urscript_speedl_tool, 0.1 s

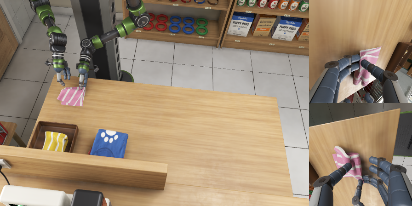R -467 1289 1008, 10 97 -22, 13 21 97, 40, tips 0 -29 145, 12 28 147, -12 28 147. L -374 1322 990, -15 81 -57, 0 -58 -82, 1, tips 0 9 143, 12 -10 145, -12 -9 145. Base. Camera 1356, 3 83 56, 100 -4 0

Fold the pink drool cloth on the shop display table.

speedl(in_tool([0.000, 0.000, 0.000, 0.00, 0.00, 0.00]), a=5) # right
rq_move(174) # right
set_thumb([0.000, 0.000, 0.000]) # right
set_index([0.000, 0.000, 0.000]) # right
set_middle([0.000, 0.000, 0.000]) # right
speedl(in_tool([0.005, -0.012, -0.002, 0.42, -0.01, -0.03]), a=5) # left
rq_move(218) # left
set_thumb([0.000, 0.016, 0.012]) # left
set_index([0.000, -0.013, 0.012]) # left
set_middle([0.000, -0.005, 0.012]) # left
set_base([0.000, 0.000, 0.00])
